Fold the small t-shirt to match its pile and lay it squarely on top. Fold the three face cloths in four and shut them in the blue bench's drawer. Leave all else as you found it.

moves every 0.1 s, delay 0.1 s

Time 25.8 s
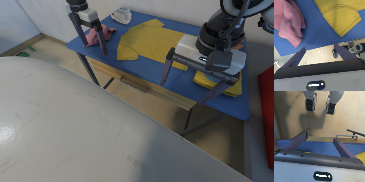C557 R536578298500600500417500556128e595521253 L444585367500600500583500444128e393508314 E534557

hold
E491498
E467491
E434482
E402474
E377467
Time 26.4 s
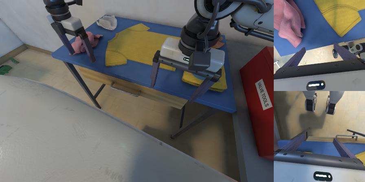C555 R524579303500600500409500541128e590521268 L423586356500600500591500459128e381508295 E524555

E366464
E370465
E388470
E419478
hold
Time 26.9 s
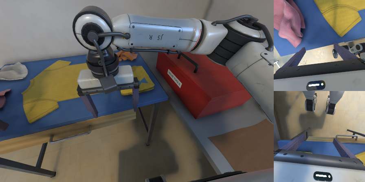C544 R475582302500600500403500477128e548525315 L362589282500600500597500524128e367512207 E486545

hold
hold
hold
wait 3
R500499500 L500499500
R500495500e500495500 L500495500e500495500
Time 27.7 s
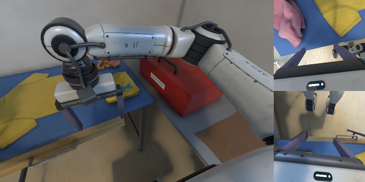C543 R467583299500600500406500466128e539525320 L357590266500600500594500534128e370512193 E480543

R500489500e500488500 L500489500e500488500
R500482500e500482500 L500482500e500482500
R500477500e500479500 L500477500e500479500
R500473500e500476499 L500473500e501477500
R500477500e500479500 L500477500e501479500
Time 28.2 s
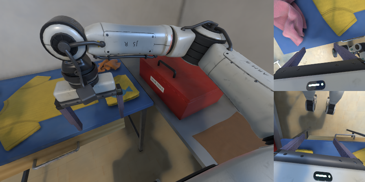C543 R467582299500600500406500466128e539525320 L357589266500600500594500534128e370512193 E480543

R500481500e500481500 L500481500e500481500
R500481500e500481500 L500481500e500481500
R500481500e500481500 L500481500e500481500
R500482500e500481500 L500483500e500482500
R500482500e500482500 L500482500e500482500
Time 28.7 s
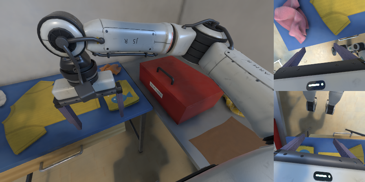C543 R467581299500600500406500466128e539524320 L357587266500600500594500534128e370512193 E480543

R500482500e500482500 L500483499e500482500
R500482500e500482500 L500482500e500482500
R500483500e500482500 L500482500e500482500
R500483500e500483500 L500483500e499482500
R500481500e500480500 L500481500e499480500
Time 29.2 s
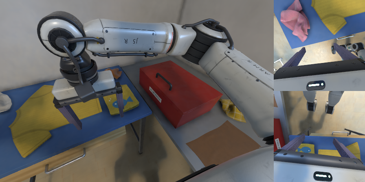C543 R467581299500600500406500466128e539524320 L357588266500600500594500534128e370512193 E480543

R500481500e500479500 L500481500e500479500
R500485500e500482500 L500485500e500481500
R500491500e500489501 L500491500e499488500
hold
hold
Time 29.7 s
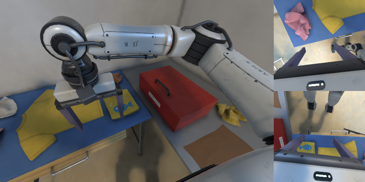C543 R467583299500600500406500466128e539525320 L357590266500600500594500534128e370513193 E480543

hold
R500499500
hold
E493503
L500500500 E472513
E441527
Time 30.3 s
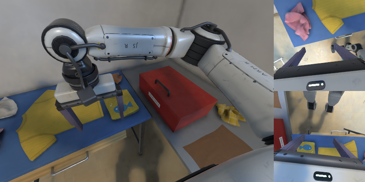C543 R467583299500600500406500466128e538526320 L357590265500600500594500535128e370513192 E480543

E407541
E381553
E369558
E372557
E390549
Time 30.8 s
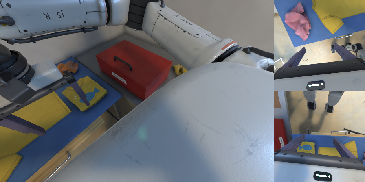C555 R438579279500600500433500426128e492521331 L356586199500600500567500574128e402509140 E452555

E422535
hold
hold
hold
hold
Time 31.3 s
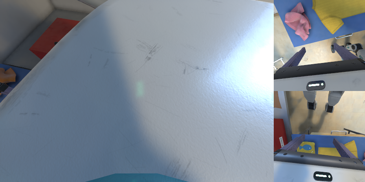C565 R424576255500600500468500405128e452518324 L381583149500600500532500595128e446506112 E429566

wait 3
E505499
E523495
E552488
E585481
E614474
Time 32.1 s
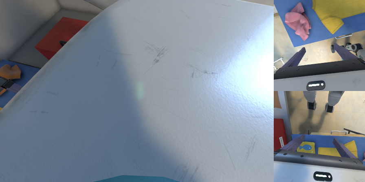C565 R426576260500600500461500408128e459519327 L375583158500600500539500592128e437506116 E433565

E637469
E650466
E654466
E647468
E630471
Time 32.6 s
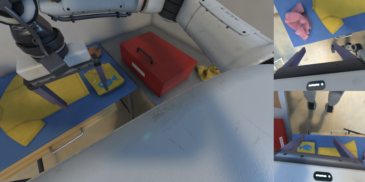C555 R460579298500600500410500456128e529521326 L354586254500600500590500544128e374509182 E474556

E604477
E571484
hold
hold
hold
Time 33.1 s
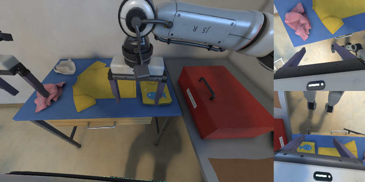C549 R499581306500600500400500508128e573524296 L385588322500600500600500492128e366511250 E505549

hold
hold
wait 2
B500500502
B501500508
B502500516
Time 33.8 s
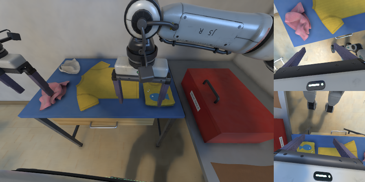C548 R500581306500600500401500510128e574524294 L387588324500600500599500490128e367511253 E506549

B504500526
L499500500 B505500536
R499500500 L499500499 B506500544
B507500551
B508501558
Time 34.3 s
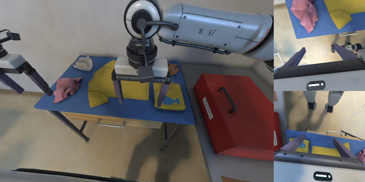C548 R500581306500600500401500510128e575524292 L387588324500600500599500490128e367511255 E506549

B509501565
L499500500 B510501570
R499500500 B511500575
B511500578
B511501580
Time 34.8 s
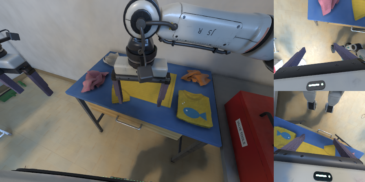C548 R500581306500600500401500510128e576524291 L387588324500600500599500490128e367511256 E506549

L500500499 B511501581
B511501581
B511501579
L500500500 B511501577
B510501574
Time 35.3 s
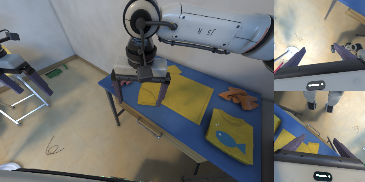C548 R500581306500600500401500510128e576524291 L387588324500600500599500490128e367511255 E506549

B510501570
B509500564
B508500557
R501500500 B507500550
B506500543
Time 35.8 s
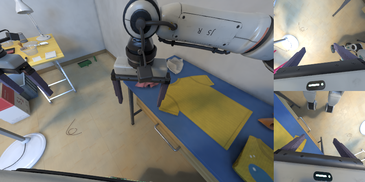C548 R500581306500600500401500510128e575524292 L387588324500600500599500490128e367511254 E506549

L501500501 B505500535
B503500526
R501500500 B502500516
L501500500 B502500507
R501500500 B509500501
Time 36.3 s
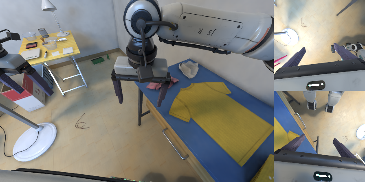C548 R500581306500600500401500510128e574524294 L387588324500600500599500490128e367511253 E506549

B523500499
B538500499
B547500500
B547500500
B537500500
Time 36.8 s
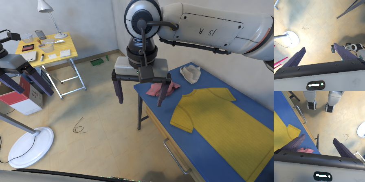C548 R500581306500600500401500510128e574524291 L387588324500600500599500490128e366511250 E506549

B521500500
B506500498
B499500491
B499500481
L500500501 B502500470
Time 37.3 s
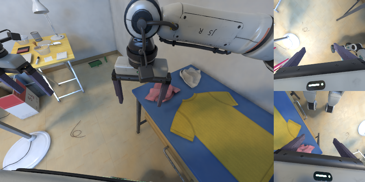C548 R500581306500600500401500510128e573524295 L387588325500600500599500490128e366511252 E506549

L501500502 B504500461
R501500500 B505500452
L501500501 B505500444
R501500500 B506500437
B506500432
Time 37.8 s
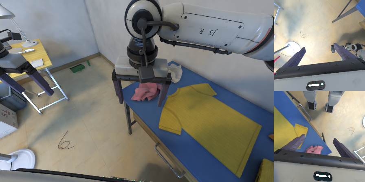C548 R501581306500600500401500510128e574524294 L388588325500600500599500490128e367510253 E506549

B507500427
B507499423
B507499421
R501500500 B507499420
B507500421
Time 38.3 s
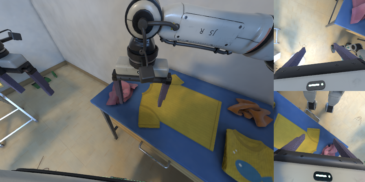C548 R501581306500600500401500510128e572524296 L387588325500600500599500490128e366510249 E506549

B506500423
B506500426
B506499430
B506499435
B505500442
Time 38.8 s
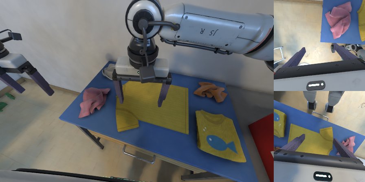C548 R501581306500600500401500510128e572524296 L387588325500600500599500490128e366510250 E506549

B504500450
R499500500 B504500459
R499500500 B503500468
L500500500 B502500477
L499500499 B501500487
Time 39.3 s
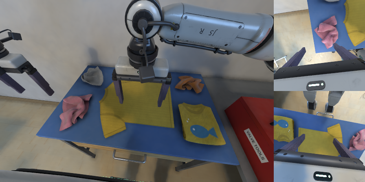C548 R500581306500600500401500510128e574524294 L387588325500600500599500490128e367510253 E506549

L499500498
R499500500 L499500499
hold
hold
hold
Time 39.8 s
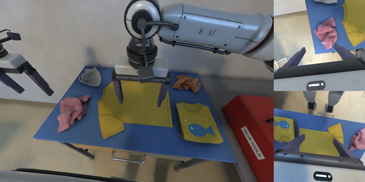C548 R500581306500600500401500510128e574524294 L387588324500600500599500490128e367511253 E506549

R505505500502500500493 L510504497500506500493
R510510500504500500486 L521507493500513500486
R513512500505500500500 L526508491500516500500
R513511501505500499479 L525508492500516500489
R513512501505500499500 L524509492500515500500
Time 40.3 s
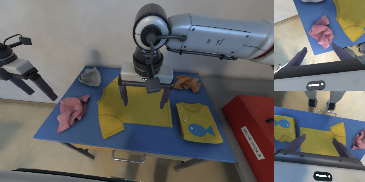C548 R504585306500600506401500510112e578525293 L396591321500600500596500472108e367511253 E506549

R512512500505500499494 L524509492500515500493
R513512500505500500500 L525508492500515499500
R513511501505500500493 L525508492500516499493
R513511501505500499500 L525508492500516500500
R512511500505500499493 L525508492500515500493
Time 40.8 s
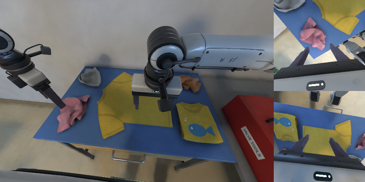C548 R511592307501599516401500510094e585527291 L409596317500600500584500445094e368509256 E506549

R512512500504500499500 L525508492500515499500
R513512501504500499493 L525509492500515499493
R512511501505500500500 L525509492500515500500
R512511500505500500493 L525508492500515500493
R512511500505500499500 L525508492500515499500
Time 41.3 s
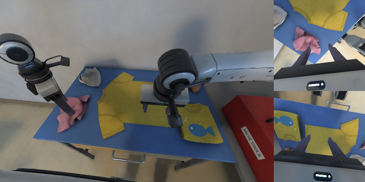C548 R518598307502597525401500510073e591530289 L423600313499600500565501424073e373505263 E506549

R513512500505500499493 L524508492500515499493
R513512500505500500500 L524509492500516500500
R513511501505500500493 L525508492500516500493
R512511501505500499500 L525508493500515499500
R512511500505500499493 L524508493500515499493
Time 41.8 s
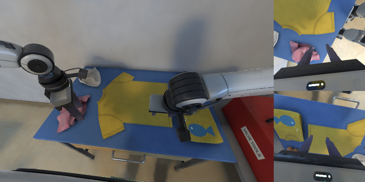C548 R525604307503594534401500510059e597533286 L436605308499600500540500408059e380501272 E506549

R512511500505500499500 L524509492500515500500
R512512501505500499493 L525510492500515500493
R512514501505500500500 L523512492500515499500
R511515501504500500500 L521514492500515499497
R510517501504500499500 L519518491500512499500
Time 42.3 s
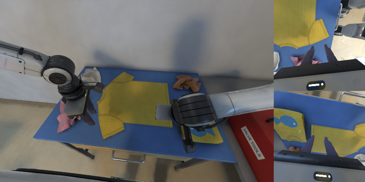C548 R532611307504590542401500510045e602537282 L449611304500600500512500401042e390500282 E506549

R508520502504500499497 L517521491500509500496e518510520
R507522502503500500500 L514524490500508500500e511520519
R507523503503500500500 L513526490500508499497e509523518
R506524503503500500500 L512528491500507499500e514520518
R506522502503500500500 L511526492500506500500e517517517
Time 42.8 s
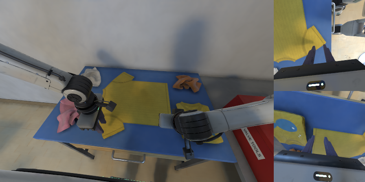C548 R536623309505587548400500510042e605544280 L457623299500600500494500400035e399507293 E506549

R504514501 L507516494500504500500
R501504501500500500497 L503505498
L500500500
hold
R500500500500500500497
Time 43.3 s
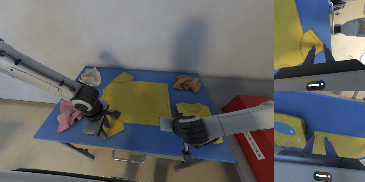C548 R537627309505587550400500510039e606548279 L460629297500600500490500401035e404512298 E506549

hold
hold
L497484500
L495468501
L495462501
L495466500
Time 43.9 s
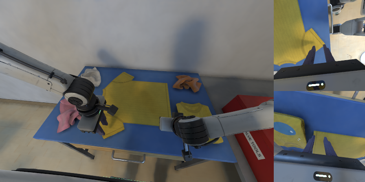C548 R537627309505587550400500510039e606548279 L459620297500600500490500401035e400507294 E506549

L497479500
L499493500
hold
hold
hold
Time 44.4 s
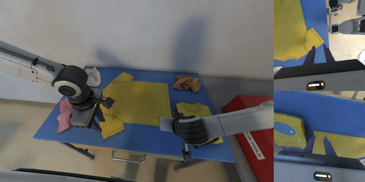C548 R537627309505587550400500510039e606548279 L458613297500600500490500401035e396502289 E506549

hold
L499500500
L497499502
L493498504501498501500
L488498507502497501500
L483496509502496502500
L479495511503494503500
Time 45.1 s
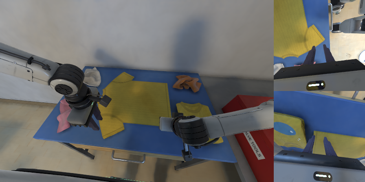C548 R537627309505587550400500510039e606548279 L454612300499600502493502400035e394502287 E506549

L475494512503492503500e488493485
L470492512503491503500e486492481
L467491512504490503500e484493479
L465491510504489503500e482495477
L463491509504489503500e481498475
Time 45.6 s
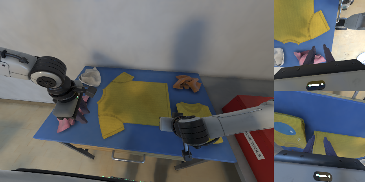C548 R537628309505587550400500510039e606548279 L436607306493599508511508401035e384499275 E506549

L462492506504488502500e480500471
L463493503503487501500e481503471
L465494500502487501500e480507471
R500500500 L468497497502487500500e480511471
L472500494501487498500e480515470
